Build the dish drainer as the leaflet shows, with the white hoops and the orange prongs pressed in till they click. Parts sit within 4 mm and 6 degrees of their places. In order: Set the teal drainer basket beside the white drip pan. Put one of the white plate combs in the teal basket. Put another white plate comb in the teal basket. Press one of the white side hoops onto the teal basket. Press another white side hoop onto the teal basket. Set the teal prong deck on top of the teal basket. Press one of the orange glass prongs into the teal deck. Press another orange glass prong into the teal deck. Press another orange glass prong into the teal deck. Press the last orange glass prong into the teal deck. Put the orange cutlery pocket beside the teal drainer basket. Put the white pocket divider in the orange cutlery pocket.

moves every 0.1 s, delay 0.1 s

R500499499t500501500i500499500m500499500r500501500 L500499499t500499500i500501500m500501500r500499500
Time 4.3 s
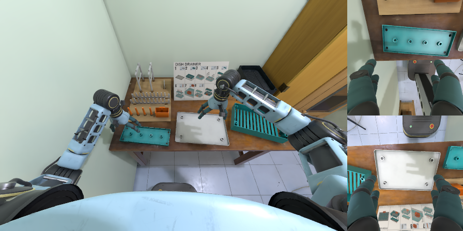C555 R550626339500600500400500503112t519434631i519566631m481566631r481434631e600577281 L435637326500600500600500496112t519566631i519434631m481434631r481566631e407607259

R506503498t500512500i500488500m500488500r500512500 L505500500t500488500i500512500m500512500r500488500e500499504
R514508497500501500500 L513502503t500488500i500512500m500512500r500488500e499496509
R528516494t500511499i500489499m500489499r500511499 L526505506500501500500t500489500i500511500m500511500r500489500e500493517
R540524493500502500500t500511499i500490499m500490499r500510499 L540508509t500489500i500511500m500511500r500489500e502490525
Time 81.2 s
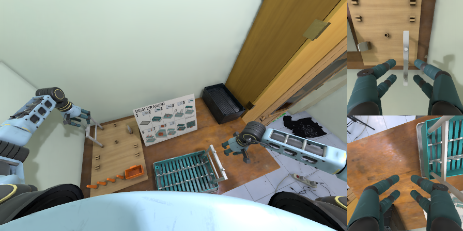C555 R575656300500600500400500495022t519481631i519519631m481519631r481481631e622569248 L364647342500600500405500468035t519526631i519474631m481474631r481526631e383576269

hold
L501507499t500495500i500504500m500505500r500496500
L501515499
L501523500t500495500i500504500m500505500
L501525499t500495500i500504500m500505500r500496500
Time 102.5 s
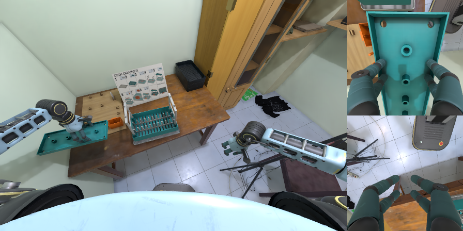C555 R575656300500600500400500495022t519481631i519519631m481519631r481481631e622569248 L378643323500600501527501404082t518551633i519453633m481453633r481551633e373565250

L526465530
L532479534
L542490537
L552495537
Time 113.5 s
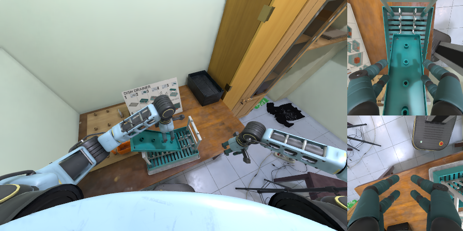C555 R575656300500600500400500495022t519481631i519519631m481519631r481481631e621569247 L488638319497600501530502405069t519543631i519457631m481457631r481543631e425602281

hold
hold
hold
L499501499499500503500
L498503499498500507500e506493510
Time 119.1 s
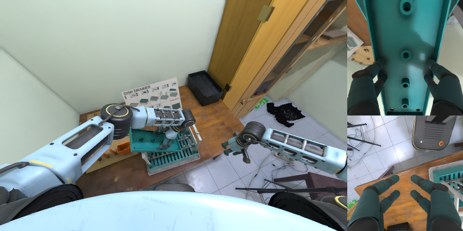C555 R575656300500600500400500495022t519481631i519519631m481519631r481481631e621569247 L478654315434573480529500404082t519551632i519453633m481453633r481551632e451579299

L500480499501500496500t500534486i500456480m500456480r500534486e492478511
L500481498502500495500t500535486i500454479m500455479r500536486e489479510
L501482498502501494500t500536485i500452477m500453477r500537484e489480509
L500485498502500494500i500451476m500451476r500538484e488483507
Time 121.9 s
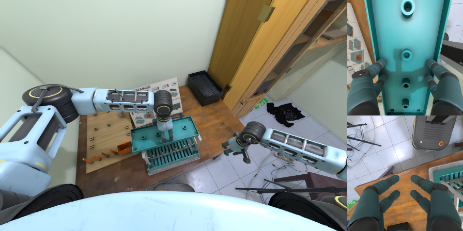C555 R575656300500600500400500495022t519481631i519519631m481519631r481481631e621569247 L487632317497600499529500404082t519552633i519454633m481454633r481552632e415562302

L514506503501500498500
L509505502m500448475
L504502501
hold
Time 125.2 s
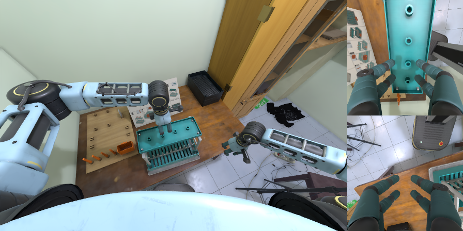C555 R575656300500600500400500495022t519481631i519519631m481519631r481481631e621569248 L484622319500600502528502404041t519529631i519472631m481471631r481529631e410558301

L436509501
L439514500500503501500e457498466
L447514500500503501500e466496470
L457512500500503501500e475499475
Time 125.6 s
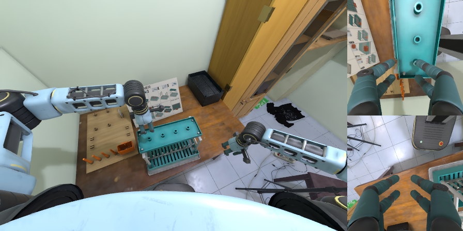C555 R575656300500600500400500495022t519481631i519519631m481519631r481481631e622569248 L464624320501600501525501403041t519529631i519472631m481471631r481529631e394557290

L470508500e483499482
L483505500
hold
hold
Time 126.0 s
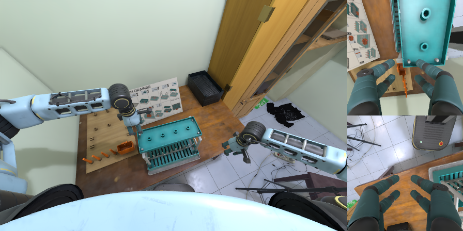C555 R575656300500600500400500495022t519481631i519519631m481519631r481481631e622569248 L453627321500600501522501402041t519529631i519472631m481471631r481529631e387556283

hold
hold
hold
B501500501
B505497509
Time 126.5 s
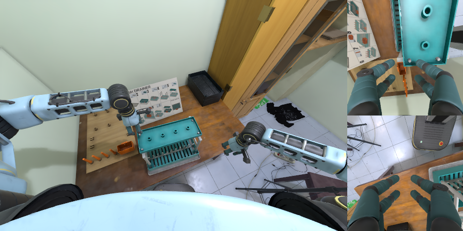C555 R575656300500600500400500495022t519481631i519519631m481519631r481481631e621569248 L452627321500600501522501402041t519529631i519472631m481471631r481529631e387556283

B514491524
B524485540
B533481553
B539478562
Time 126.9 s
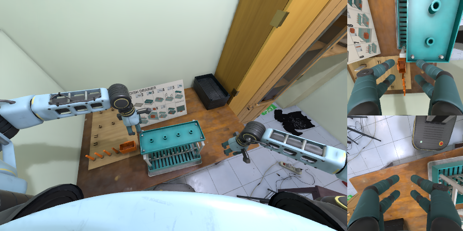C555 R575656301500600501400500495022t519481631i519519631m481519631r481481631e622570245 L452627322500600501522501402041t519529631i519472631m481471631r481529631e388557286

L501501502 B541477567
B540477566
B536479560
B530483549
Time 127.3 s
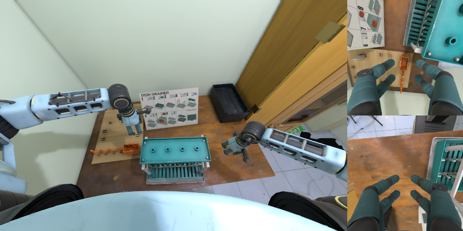C555 R575656300500600500400500495022t519481631i519519631m481519631r481481631e620569242 L452627320500600501522501402041t519529631i519472631m481471631r481529631e386556283

B522488536
B512493520
hold
hold
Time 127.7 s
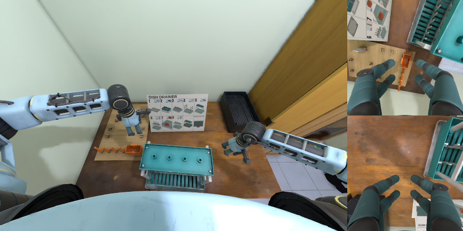C555 R575656299500600500400500495022t519481631i519519631m481519631r481481631e621569246 L452627319500600501522501403041t519529631i519472631m481471631r481529631e386556281

hold
hold
hold
hold
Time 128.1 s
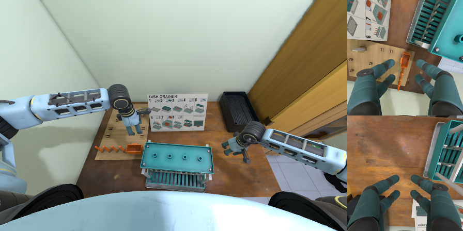C555 R575656300500600500400500495022t519481631i519519631m481519631r481481631e622569248 L452627321500600501522501402041t519529631i519472631m481471631r481529631e387556284

hold
hold
hold
L489504498500501500500
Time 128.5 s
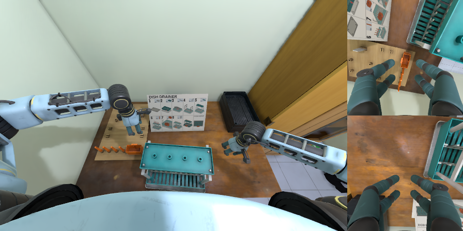C555 R575656300500600500400500495022t519481631i519519631m481519631r481481631e621569248 L452627320500600501522501402041t519529631i519472631m481471631r481529631e387556283

L478509498500502500500
L464516497500503500500
L453521495500503500500
L445524495500504500500
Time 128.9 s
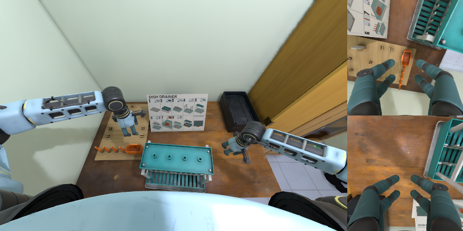C555 R575656300500600500400500495022t519481631i519519631m481519631r481481631e621569247 L444631320500600501520501402041t519529631i519472631m481471631r481529631e384557279

L441525495500504500500
L440526495500505500500
L440526495500505501500
L440526495500505501500
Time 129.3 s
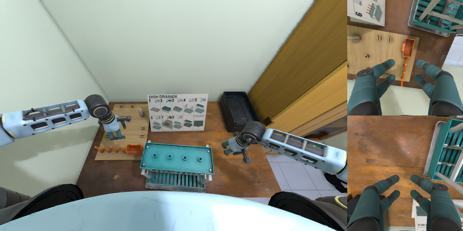C555 R575656300500600500400500495022t519481631i519519631m481519631r481481631e622569248 L425639319501600501515500401041t519529631i519472631m481471631r481529631e377557268

L440526495500505501500
L439526495500504501500
L439525495500504501500
L440525495500504500500
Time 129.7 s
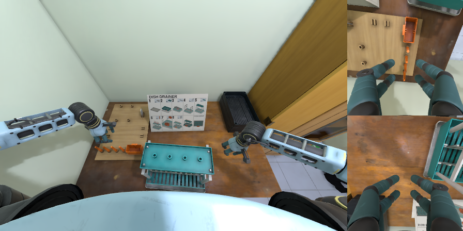C555 R575656300500600500400500495022t519481631i519519631m481519631r481481631e622569248 L405648318500600500509500400041t519529631i519472631m481471631r481529631e374557259

L440525495500504500500
L441527495501504501500
L442529495501504501500
L445532495501504501500e503507509
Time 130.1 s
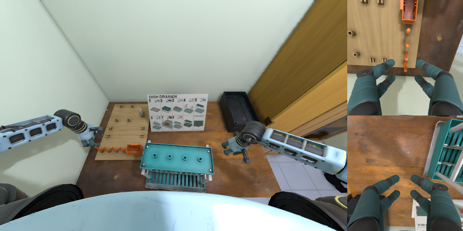C555 R575656300500600500400500495022t519481631i519519631m481519631r481481631e622569248 L385657317501600500505500400041t519529631i519472631m481471631r481529631e373557256

L449535495
L460537496500503501500
L472538497
L485534498
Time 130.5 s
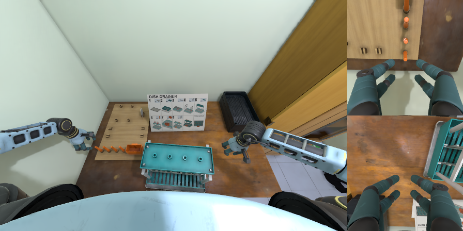C555 R575656300500600500400500495022t519481631i519519631m481519631r481481631e622569248 L369669316501600500501500400041t519529631i519472631m481471631r481529631e375560260

L494528499
L499518499
hold
hold
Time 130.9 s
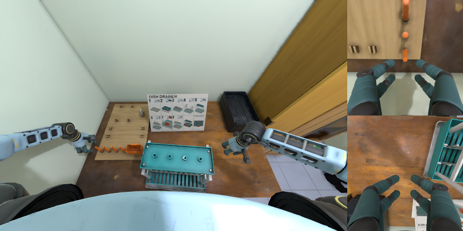C555 R575656300500600500400500495022t519481631i519519631m481519631r481481631e622569248 L366678315500600500501500400041t519529631i519472631m481471631r481529631e378566265

hold
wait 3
L502499500
hold
hold
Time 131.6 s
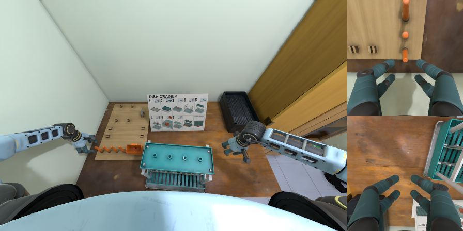C555 R575656300500600500400500495022t519481631i519519631m481519631r481481631e622569248 L367679315500600500501500400041t519529631i519472631m481471631r481529631e378567265

hold
L501499499
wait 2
L500508499t500495500i500506500m500505500r500495500
L500518499
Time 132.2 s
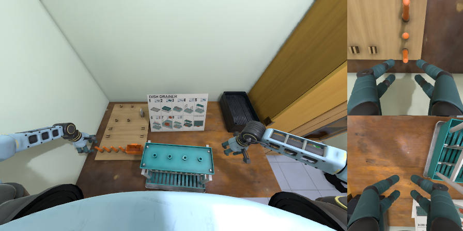C555 R575656300500600500400500495022t519481631i519519631m481519631r481481631e622569248 L367679315500600500501500400041t519529631i519472631m481471631r481529631e378567265

L500529498500501500500t500495500i500506500m500505500r500494500
L501535499t500495500i500506500m500505500r500494500
L500535499t500495500i500506500m500505500r500494500
L500532499t500495500i500506500m500505500r500494500
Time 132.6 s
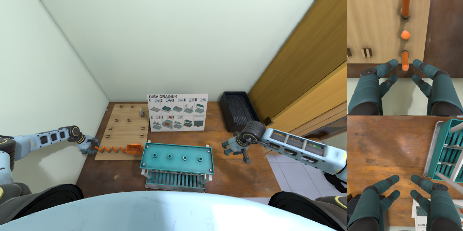C555 R575656300500600500400500495022t519481631i519519631m481519631r481481631e622569248 L367688315500600499500499400027t519522631i519479631m481477631r481522631e382573268

L500525499t500495500i500506500m500505500r500494500
L501518499t500495500i500506500m500505500r500494500
Lt500495500i500506500m500505500r500494500
Lt500495500i500506500m500505500r500494500
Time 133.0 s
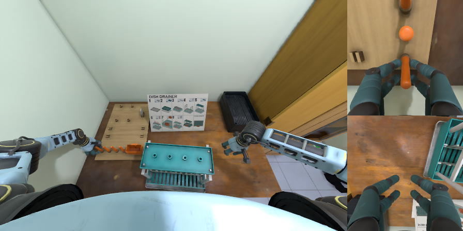C555 R575656300500600500400500495022t519481631i519519631m481519631r481481631e622569248 L367697315501600500500500400014t519516631i519486631m481483631r481515631e388582271

Lt500499500i500501500m500505500r500494500
Lm500505500r500494500
Lm500505500r500494500
Lm500505500r500495500
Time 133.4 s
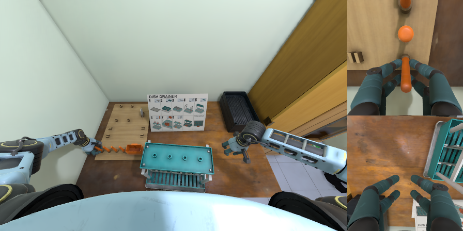C555 R575656300500600500400500495022t519481631i519519631m481519631r481481631e622569248 L367697315500600500500500400012t519515631i519487632m481489631r481508631e389583272

Lm500505500
Lm500505500
L500498499t500487495i500519491m500517491r500482490
L500496499t500481491i500528485m500525484r500474483
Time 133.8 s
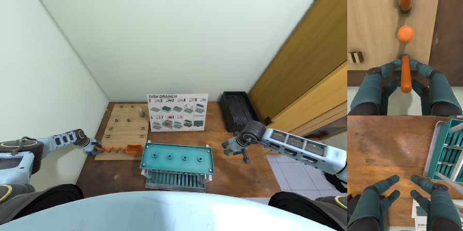C555 R575656300500600500400500495022t519481631i519519631m481519631r481481631e622569248 L367697315500600500500500400012t519515631i519487632m481493632r481506632e389583271

L500492499t500483492
L500487499t500483492i500528485m500524485r500474483
L500480499t500483492i500529484m500525484r500473483e487479497
L501474499t500482491i500530483m500526483r500473482e484474495
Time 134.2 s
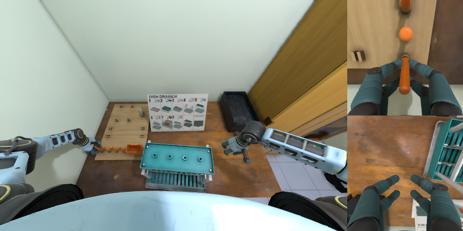C555 R575656300500600500400500495022t519481631i519519631m481519631r481481631e622569248 L367694315500600500500500400008t519513630i519488631m481494631r481504631e387581271

L502464499500501500500t500481491i500530482m500527482r500472481e480467490
L504453499500503500500t500479489i500533479m500529479r500469478e477461483
L510443500500506500500t500476487i500537475m500533475r500465473
L519438502500508499500t500473484i500541469m500537469r500462467
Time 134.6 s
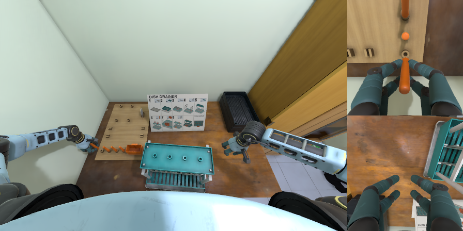C555 R575656300500600500400500495022t519481631i519519631m481519631r481481631e622569248 L367682315500600500498500400007t519512630i519489631m481494630r481504631e381571268

L530439505500510499500t500470482i500544464m500540465r500459462
L539442508500511500500t500468478i500546458m500542459r500457456
L547448510500512500500
L553454511500513500500
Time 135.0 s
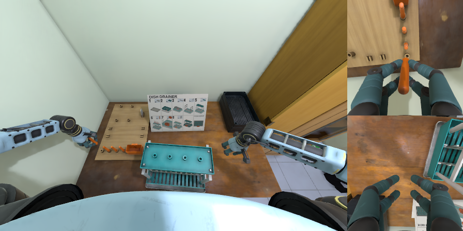C555 R575656300500600500400500495022t519481631i519519631m481519631r481481631e622569248 L377663317500600500487500401007t519512630i519489631m481494630r481503631e374559259

L557460512500514500500t500469479
L561464512500515500500
L563469512499515500500
L565472513499516499500e508499525
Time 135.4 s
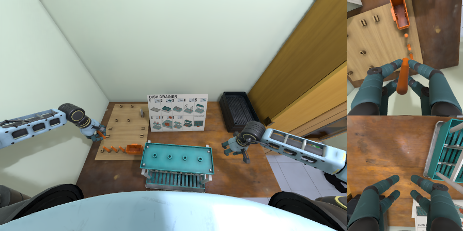C555 R575656300500600500400500495022t519481631i519519631m481519631r481481631e622570248 L396650322499600501471501404006t519512630i519489631m481494630r481503631e374556258

L566475513499516499500e511500530
L566477513500516499500e514499534
L567479510500516500500
L568480506500517500500
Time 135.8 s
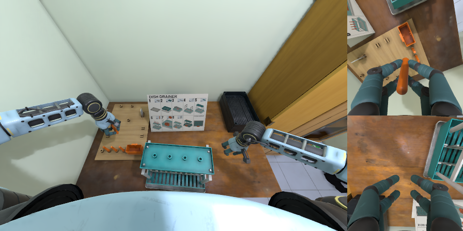C555 R575656300500600500400500495022t519481631i519519631m481519631r481481631e622569248 L418641326500600500454500411006t519512630i519489631m481494630r481503631e377556267

L568480501500517500500
L568480496500517499500
L567480492500517499500t500469480i500547457
L567481488500517499500e528497534
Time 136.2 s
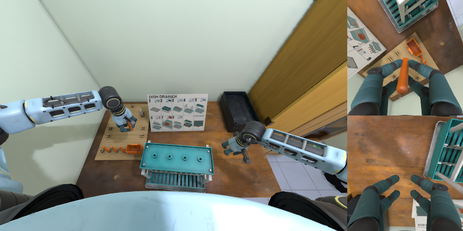C555 R575656300500600500400500495022t519481631i519519631m481519631r481481631e622569248 L441635326500600500437500422006t519512630i519489631m481494630r481503631e383557279

L567481485500517500500
L566481482500516500500
L565481479500516500500
L564481476500516499500
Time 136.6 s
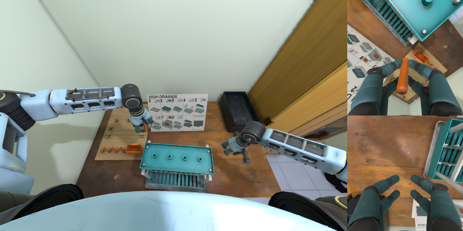C555 R575656300500600500400500495022t519481631i519519631m481519631r481481631e621569248 L463629322499600500424499435006t519512630i519489631m481494630r481503631e394556290

L563481473500516499500e543497528
L562481471500516499500e546496526
L561482470500515499500e551494524
L560482468500515499500
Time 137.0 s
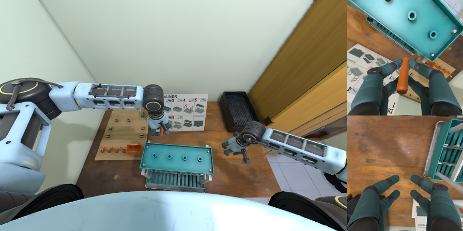C555 R575656300500600500400500495022t519481631i519519631m481519631r481481631e621569248 L485622313499600500413500451006t519512630i519489631m481494630r481503631e408555300

L560482467500514499500
L559483466499514499500
L559485465499513500500
L559488464500513499500
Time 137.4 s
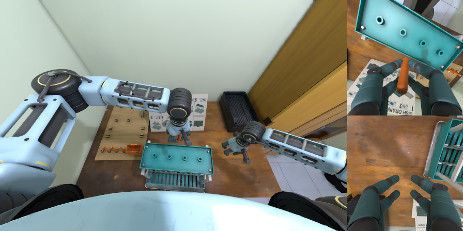C555 R575656300500600500400500495022t519481631i519519631m481519631r481481631e621569248 L505617303499600500406499466006t519512630i519489631m481494630r481503631e426554306

L555495465500511499500
L549503469500509499500e554502496
L538514476500508499500
L525525484500506499500
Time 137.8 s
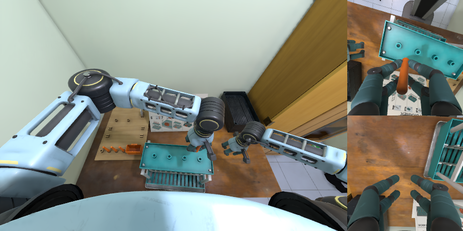C555 R575656300500600500400500495022t519481631i519519631m481519631r481481631e621569248 L523615292499600500403499478006t519512630i519489631m481494630r481503631e446554307

L513532491500504499500
L505532496
L500525498
Li500547455
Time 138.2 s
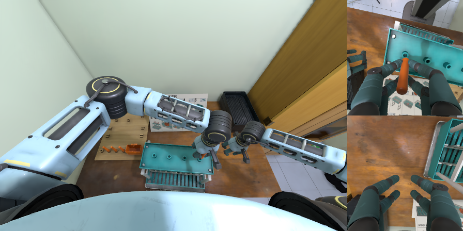C555 R575656300500600500400500495022t519481631i519519631m481519631r481481631e621569248 L528625289499600500402499482006t519512630i519489631m481494630r481503631e454558305

hold
hold
L499500499
hold
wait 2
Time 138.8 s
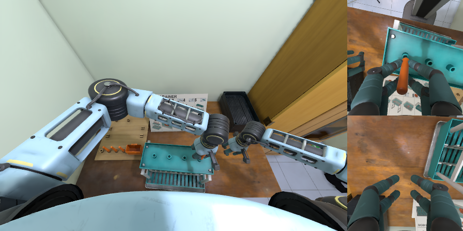C555 R575656300500600500400500495022t519481631i519519631m481519631r481481631e621569248 L528628289500600500402500482006t519512630i519489631m481494630r481503631e455560305

L498500499
L497500499
hold
hold
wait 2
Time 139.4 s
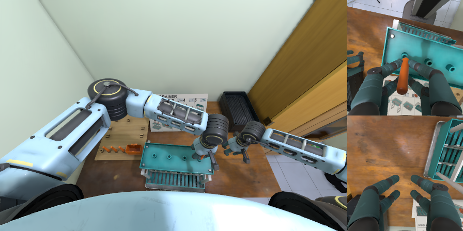C555 R575656300500600500400500495022t519481631i519519631m481519631r481481631e621569248 L528628289500600500402500482006t519512630i519489631m481494630r481503631e454560305

L499502499501500498500
L499504499501501496500
L499507499501501495500
L499509499500500495500
L499511499500500496500
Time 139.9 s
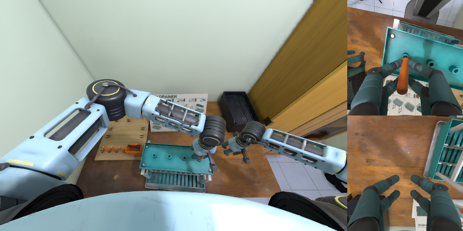C555 R575656300500600500400500495022t519481631i519519631m481519631r481481631e621569248 L528630289504600501402504483006t519512630i519489631m481494630r481503631e453561305

L499512499
Lt500470481
hold
L499501499
